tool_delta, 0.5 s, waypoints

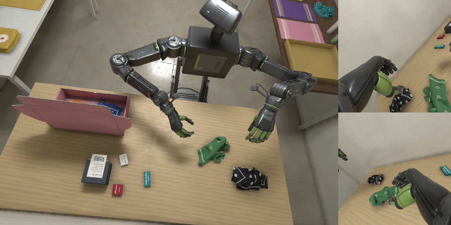R 204 893 336, 87 48 -9, -9 -1 -100, 38, tips 15 21 124, 21 73 125, 4 73 125, -13 74 121, -28 76 109. L 445 768 272, -16 94 -31, 42 35 84, 46, tips 15 -16 124, 21 -77 126, 3 -77 126, -12 -77 122, -28 -79 109. Base. Camera 1082, 9 90 42, 100 -10 0

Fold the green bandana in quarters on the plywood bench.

R500500500500500500501t500500500i500499500m500500500r500500500l500500500 L452540674465499497499t500500500i500501500m500500500r500500500l500501500 B500500500
